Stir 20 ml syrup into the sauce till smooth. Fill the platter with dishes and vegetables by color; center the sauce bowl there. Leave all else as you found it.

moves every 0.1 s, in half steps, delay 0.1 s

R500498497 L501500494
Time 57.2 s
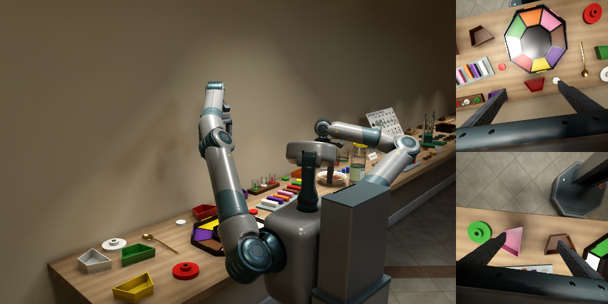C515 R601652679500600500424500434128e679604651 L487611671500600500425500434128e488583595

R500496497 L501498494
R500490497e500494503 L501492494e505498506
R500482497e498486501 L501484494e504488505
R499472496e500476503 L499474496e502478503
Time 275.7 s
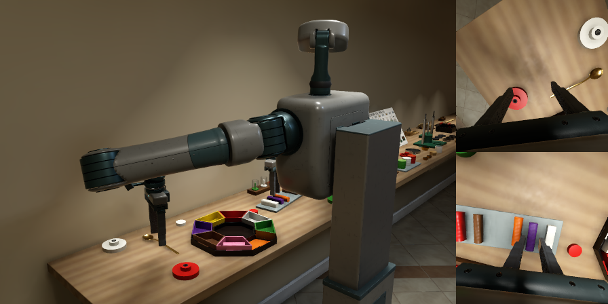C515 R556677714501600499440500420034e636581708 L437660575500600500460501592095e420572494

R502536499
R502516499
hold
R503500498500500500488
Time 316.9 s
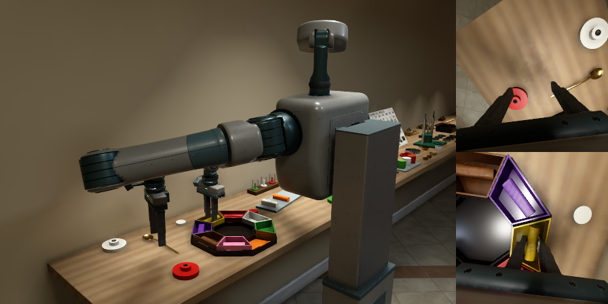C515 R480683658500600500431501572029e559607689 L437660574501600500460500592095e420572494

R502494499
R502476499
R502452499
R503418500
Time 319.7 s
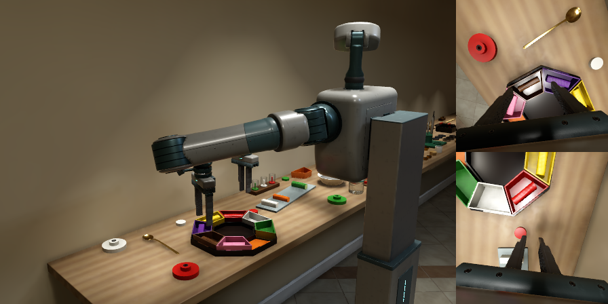C515 R521662698500600500431500572029e599597734 L478660615501600500460501592095e462572534

B501427500
B500426500
B500425500
B501426500
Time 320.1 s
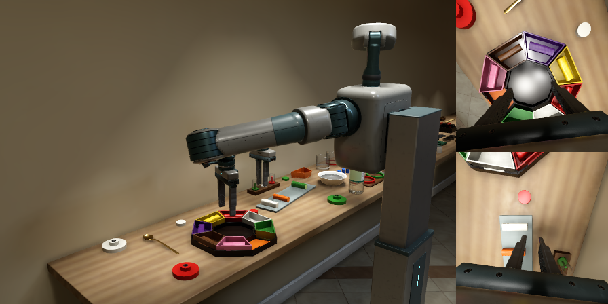C515 R546662723500600500431501572029e627597761 L503660640501600500460501592095e490572562

B501426500
B500428500
B500430500
B501432500
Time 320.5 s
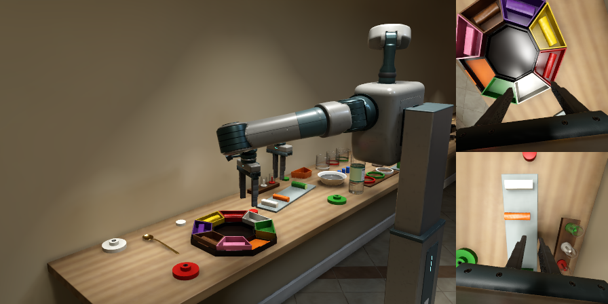C515 R569662745500600499431500572029e649597783 L526660662501600500460501592095e512572583

B501434500
B500438500
B500442500
B501446500
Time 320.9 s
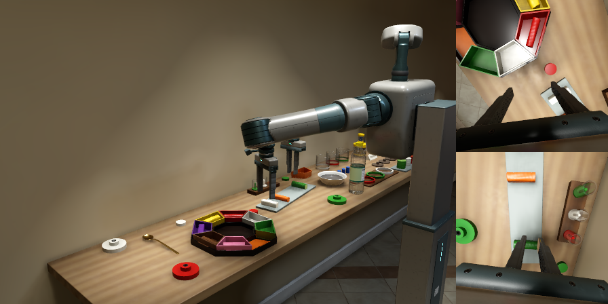C515 R589662765500600499431501572029e668597802 L545660681500600500460501592095e531572602

B501451500
B500456500
B500461500
B500467501
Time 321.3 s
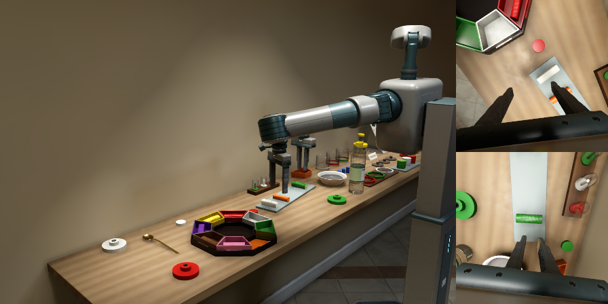C515 R603662779500600499431500572029e682597816 L560660696500600500460501592095e545572616

B500473501
B500479500
B500485500
B500492500
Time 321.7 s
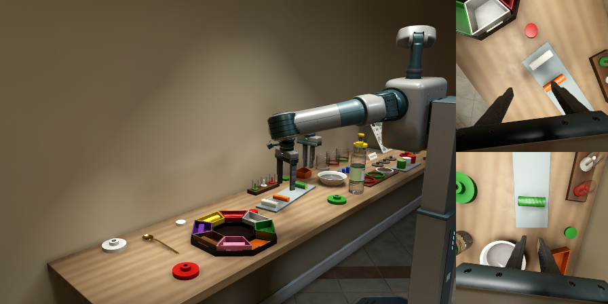C515 R611662787500600499431500572029e689597823 L568660703500600500460501592095e552572622

hold
hold
R520498507500500500540 L507500520500482500500
R546496521500500500540 L518500547500460500500
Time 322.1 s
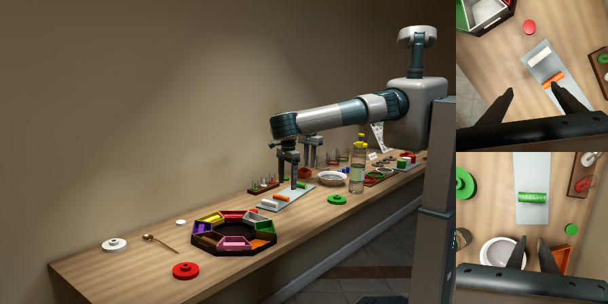C515 R612662787500600500430500572030e690597823 L568660704501600500459500591095e552572623

R583496540500500500540 L533502588498430501500
R610496553500500500526 L545502616498406501500
R628496561 L550504637498390501500
R638494564 L552506643500380500500e495538654
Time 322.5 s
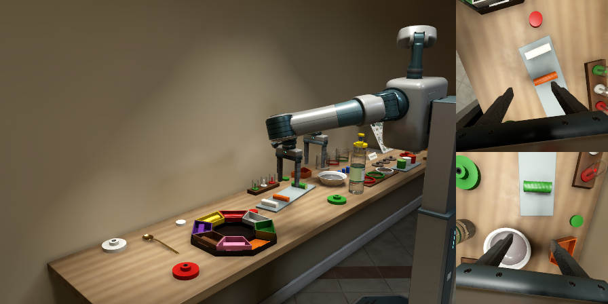C515 R625662794500600500430500572095e705596831 L573661718501600499426501567095e550577642

R641492564 L552506646501376502500
R642492563 L552506646501376502500
R644494565 L552504646501376502500
R642494566 L552506646500376500500
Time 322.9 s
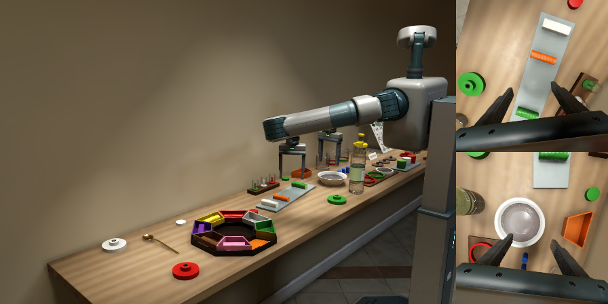C515 R648661805500600500430500572095e730593838 L581662743501600499400501503095e551584668

R642494566 L553506648500376500500e544534649
R642494566 L552506646501376502500
R637494562 L552506646501376502500
R626494558 L551506644501376502500
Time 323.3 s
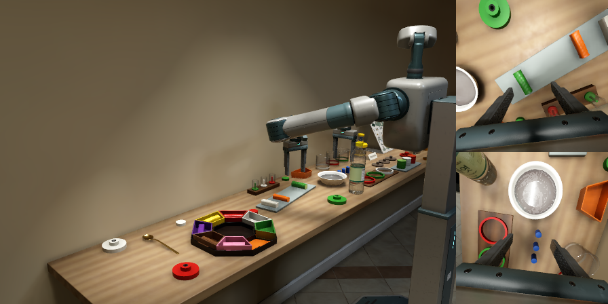C515 R672660816500600500430500572095e757588839 L590663768501600499423500436095e560589692

R601494544 L551506644501376502500
R574496532 L549506646501376502500e591520634
R542496516 L548506644501376502500e600512633
L548506644501376502500e610506630
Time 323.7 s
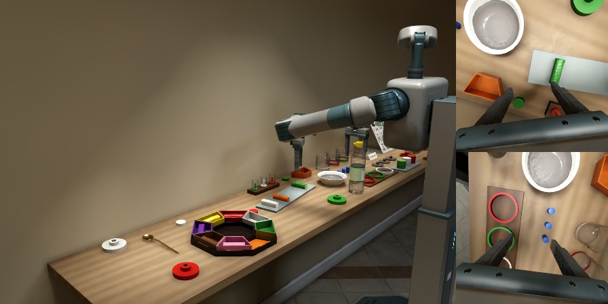C515 R689660824500600500430500572095e773583836 L599664793501600499485499401095e574593715

L546506641501378502500e621502624
L544506632502386503500e626494618
L538504607502406503500
L526500578502430503500
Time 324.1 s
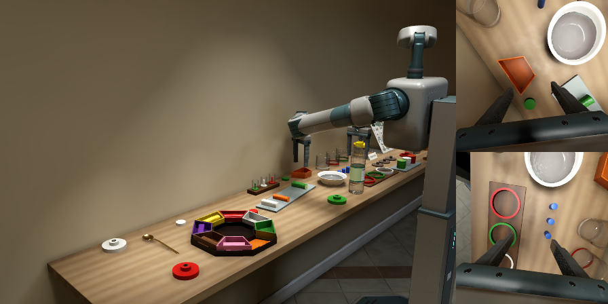C515 R690660825500600500430500572095e773583836 L607666817501600498551498414095e594593735

L512498543504460502500
hold
L497498502503494500500
hold
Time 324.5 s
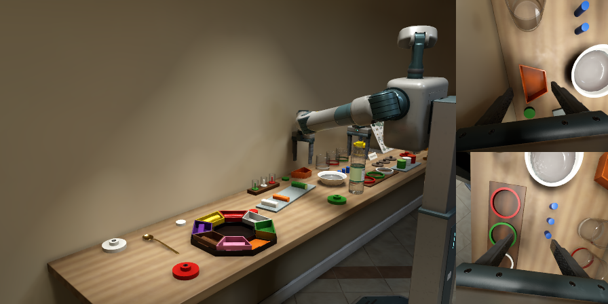C515 R690660825500600500430500572095e773583836 L609666825501600499570499429095e601592740

hold
R502498499
L504506495
L506522491
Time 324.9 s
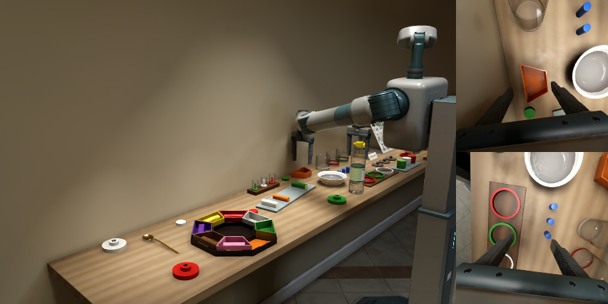C515 R690660825500600500430500572095e773583836 L609666825501600500571499429095e601592740

L506544485
L510566480
L511570482
L508562487
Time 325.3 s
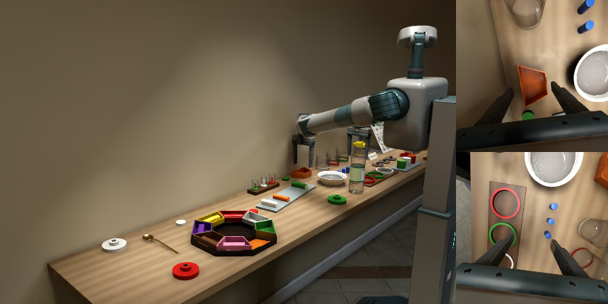C515 R690660825500600500430500572095e773583836 L611674823501600499571499429095e602598738

L504542492
L501522494
L499508496
hold
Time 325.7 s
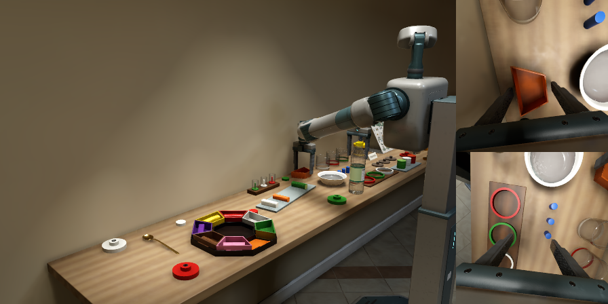C515 R690660825500600500430500572095e773583836 L611682822501600499571499429095e604601738

L499498496501500502479
hold
L500498497
L500498497500500500496
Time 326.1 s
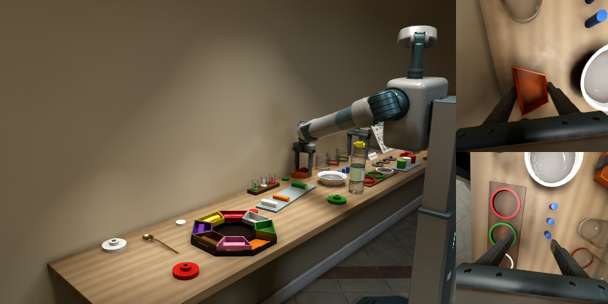C515 R690660825500600500430500572095e773583836 L611682822500600500571500429076e603601738

hold
hold
hold
hold
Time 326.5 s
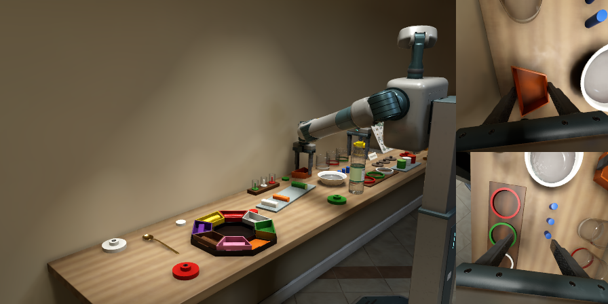C515 R690660825500600500430500572095e773583836 L611682822500600500571500429076e604601738

L500474497
L500446493e483474500
L494408482e458458494
L487388462500504500500
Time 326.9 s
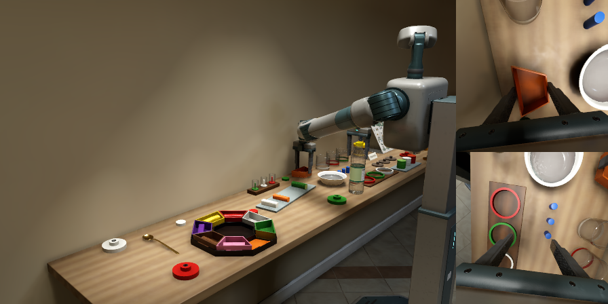C515 R690660825500600500430501572095e773583836 L611679822500600500571500429076e602599738

L473402428499526498500
L458434394499548498500
L445468366499564498500e388500394
L440488350499568498500e389504378
